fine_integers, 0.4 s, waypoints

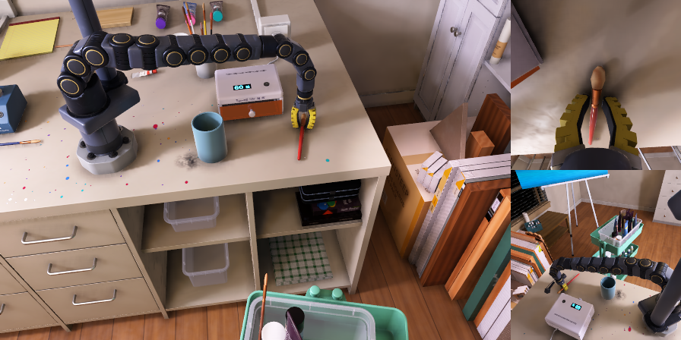R 393 425 786, 5 -9 -99, 87 48 0, 20. Camera 908 -389 1611, -45 51 -73, 78 62 -5
39347,42485,78583,15507,26313,-828,2029

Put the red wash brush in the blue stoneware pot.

39313,42427,78585,15508,26312,-842,236
